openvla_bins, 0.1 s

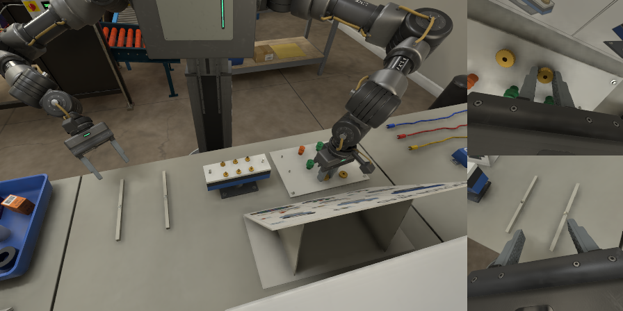R -351 34 644, 56 81 16, -69 56 -46, 72. L 294 65 712, 0 65 76, -93 29 -24, 25. Camera 1429, 0 -64 -76

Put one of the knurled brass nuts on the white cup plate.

128 128 128 128 128 128 167 126 126 125 128 128 128 1
